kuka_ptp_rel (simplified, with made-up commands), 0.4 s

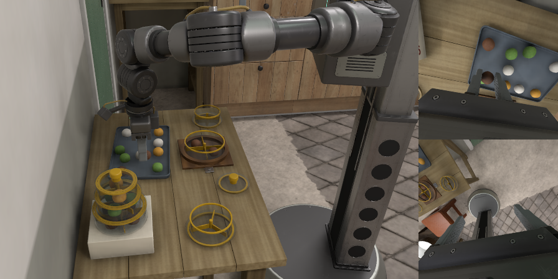R joints 133 28 -92 134 -75 40 -159, 352 -160 333, 0 0 -100, 0 -100 0, 110. L joints 97 35 -114 82 -70 8 -28, 584 326 58, 1 0 -100, 25 -97 0, 27. Torso joints 725. Base. Camera 349 1200 687, 6 -83 -55, -100 -9 2

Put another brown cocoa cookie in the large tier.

R: PTP_REL {A1 -0.37, A2 -0.03, A3 -0.14, A4 0.18, A5 0.10, A6 -0.47, A7 0.14}
L: PTP_REL {A1 2.48, A2 3.01, A3 -0.31, A4 23.79, A5 0.28, A6 -5.88, A7 44.48}
L: GRIP(25.5)
SET_torso({t1 2.7})
